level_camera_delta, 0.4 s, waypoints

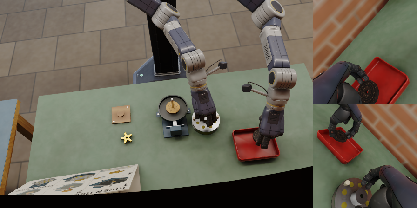R 104 958 485, 0 100 0, 30 0 -95, 44, tips 15 17 124, 24 76 125, 6 76 126, -10 40 66, -22 39 60. L 293 966 397, 0 100 0, 22 0 98, 48, tips 15 -16 124, 24 -78 126, 6 -79 125, -10 -42 56, -22 -42 51. Base. Camera 1023, -8 87 49, 100 9 0

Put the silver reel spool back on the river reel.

R500512500500500500499t500503500i500498500m500497500r500500500l500500500 L500500500500500500485t500482497i499510499m500510498r500500500l500500500 B500500500
